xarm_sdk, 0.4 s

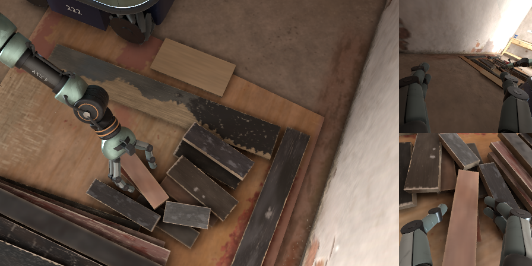R 375 -564 45, 60 -32 -73, -35 -93 13, 69, tips 0 -44 146, 12 42 147, -12 42 147. L 408 271 177, 59 -81 -7, -75 -57 32, 126, tips 0 75 145, 12 -74 147, -12 -74 147. Camera 584 -749 1085, -10 32 -94, 92 39 3
right.set_servo_cartesian([375.0, -564.2, 45.0, 170.2, -41.9, -13.8])
right.set_gripper_position(464)
right.move_thumb(0.0, -43.5, 145.9)
right.move_index(11.5, 42.4, 146.6)
right.move_middle(-11.5, 42.4, 146.6)
left.set_servo_cartesian([407.9, 270.7, 176.5, 101.7, -70.7, 25.0])
left.set_gripper_position(850)
left.move_thumb(0.0, 75.2, 145.4)
left.move_index(11.5, -74.1, 146.5)
left.move_middle(-11.5, -74.1, 146.5)

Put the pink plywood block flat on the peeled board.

right.set_servo_cartesian([375.2, -563.2, 44.3, 170.3, -41.9, -13.9])
right.set_gripper_position(326)
right.move_thumb(0.0, -31.6, 145.9)
right.move_index(11.5, 30.4, 146.6)
right.move_middle(-11.5, 30.4, 146.6)
left.set_servo_cartesian([407.9, 270.7, 176.3, 101.9, -70.7, 24.7])
